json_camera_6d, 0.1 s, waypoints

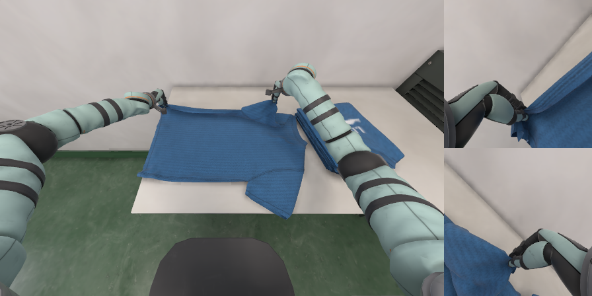R 227 -211 640, 1 44 90, 9 -90 44, 0, tips 13 34 106, 18 43 106, 3 40 106. L -275 -216 713, 3 19 98, -7 98 -19, 0, tips 13 -30 106, 18 -40 105, 4 -42 105. Base. Head 0 45. Camera 517, 0 -58 -82
{"right": {"position": [0.227, -0.211, 0.640], "rotation": [-0.996, -0.070, 0.050, 0.085, -0.896, 0.435], "gripper": 0.000, "thumb": [0.013, 0.034, 0.106], "index": [0.018, 0.043, 0.106], "middle": [0.003, 0.040, 0.106]}, "left": {"position": [-0.275, -0.216, 0.713], "rotation": [0.997, 0.066, -0.042, -0.072, 0.979, -0.192], "gripper": 0.000, "thumb": [0.013, -0.030, 0.106], "index": [0.018, -0.040, 0.105], "middle": [0.004, -0.042, 0.105]}, "base": [0.000, 0.000, 0.000], "head": [-0.002, 0.784]}

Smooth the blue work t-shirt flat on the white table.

{"right": {"position": [0.227, -0.235, 0.633], "rotation": [-0.997, -0.065, 0.043, 0.077, -0.915, 0.397], "gripper": 0.000, "thumb": [0.020, 0.079, 0.075], "index": [0.014, 0.014, 0.088], "middle": [0.005, 0.024, 0.096]}, "left": {"position": [-0.275, -0.224, 0.711], "rotation": [0.997, 0.061, -0.045, -0.069, 0.979, -0.190], "gripper": 0.000, "thumb": [0.020, -0.077, 0.074], "index": [0.013, -0.011, 0.085], "middle": [0.005, -0.027, 0.096]}, "base": [0.001, 0.000, 0.000], "head": [-0.002, 0.782]}
